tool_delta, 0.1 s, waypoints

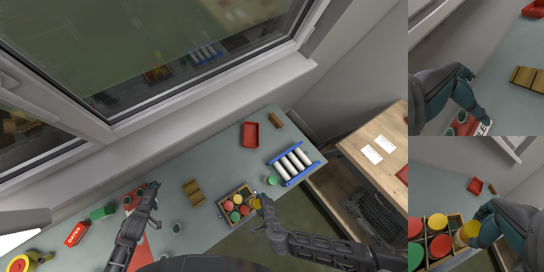R 279 830 -53, 0 100 0, 24 0 97, 44, tips 15 15 124, 24 74 125, 6 74 126, -10 43 56. L -241 821 -15, 0 100 0, 0 0 -100, 96, tips 15 12 123, 21 -106 124, 4 -106 125, -13 -107 122. Base. Head 0 69. Camera 1773, 0 93 36, 100 0 0

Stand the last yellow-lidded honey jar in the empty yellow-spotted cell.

R500501507500501500486t504535490i498481495m500481494r500500500 L500500500 B500500500
